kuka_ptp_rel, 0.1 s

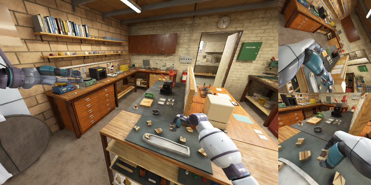R joints 45 27 -23 83 45 -63 32, 832 -193 94, 4 47 -88, 100 -8 1, 30, tips 21 23 153, 22 93 154, 8 55 80. L joints 30 58 23 136 71 -78 120, 532 335 592, 55 -82 -14, -75 -57 35, 119, tips 21 14 152, 30 -130 154, 6 -130 154. Torso joints 563. Camera 127 11 699, 91 11 -39, 12 -99 0

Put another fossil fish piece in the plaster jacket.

R: PTP_REL {A1 -1.45, A2 -1.18, A3 -0.51, A4 3.20, A5 -3.91, A6 -1.18, A7 4.52}
R: GRIP(15.3)
L: PTP_REL {A1 0.03, A2 0.02, A3 -0.06, A4 0.00, A5 -0.02, A6 0.01, A7 0.03}
